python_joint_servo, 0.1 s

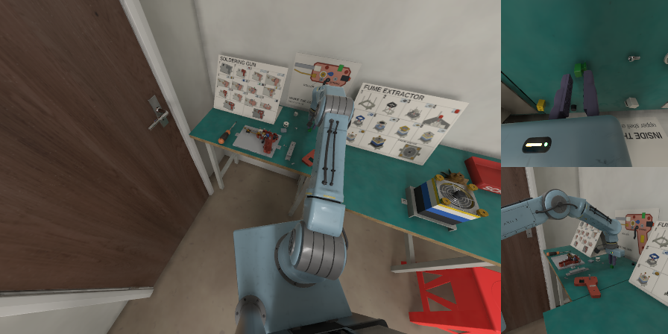R joints 23 67 0 52 -20 73 -20, 694 -274 37, 0 0 -100, 41 91 0, 18. Torso joints 512. Head -9 55. Camera 11 174 688, 57 -9 -82, -15 -99 0
arm.servo_j([0.408, 1.162, -0.003, 0.905, -0.347, 1.268, -0.343])
arm.gripper.move(0.018)
torso.move(0.512)
head.move(-0.149, 0.960)

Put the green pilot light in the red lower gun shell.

arm.servo_j([0.411, 1.171, -0.007, 0.909, -0.337, 1.252, -0.317])
